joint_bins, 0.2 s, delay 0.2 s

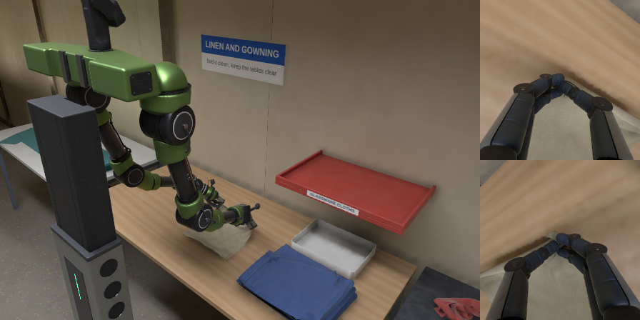R joints -6 9 59 72 -31 59, 629 -114 70, 56 0 -83, -38 -89 -25, 0, tips 0 -10 143, 12 3 146, -12 1 146. L joints -3 12 56 68 -38 55, 647 130 74, 56 0 -83, 29 -94 20, 0, tips 0 6 143, 12 -2 146, -12 -2 144. Torso joints 803. Base. Camera -524 -1007 1107, 69 58 -43, 65 -76 1

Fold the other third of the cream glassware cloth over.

129 140 101 161 129 95 1 128 128 128 128 128 128 128 128 128 127 144 92 171 134 87 0 128 128 128 128 128 128 128 128 128 128 128 128 128
